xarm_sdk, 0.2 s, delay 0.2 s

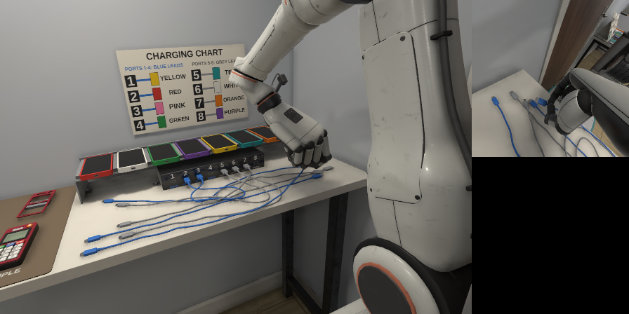R 473 -154 49, 16 -23 -96, -93 -37 -7, 0, tips 22 58 154, 26 76 157, 9 64 89, -14 61 79, -31 59 72. Base. Camera -71 268 343, 87 -34 -36, -39 -92 -7
arm.set_servo_cartesian([472.8, -153.9, 49.3, -176.1, -15.8, -69.2])
arm.set_gripper_position(0)
arm.move_thumb(22.4, 58.2, 154.2)
arm.move_index(26.4, 75.7, 156.8)
arm.move_middle(9.4, 64.1, 89.0)
arm.move_ring(-14.1, 61.0, 79.0)
arm.move_little(-31.1, 59.5, 71.9)
base.move(0.0, 0.0, 0.0)

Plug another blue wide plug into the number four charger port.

arm.set_servo_cartesian([510.7, -133.4, 75.5, -175.5, -13.9, -52.4])
arm.move_thumb(26.3, 70.3, 148.0)
arm.move_index(29.1, 62.7, 149.5)
arm.move_middle(9.4, 64.1, 88.1)
arm.move_ring(-14.3, 61.5, 78.6)
arm.move_little(-30.4, 58.9, 72.0)
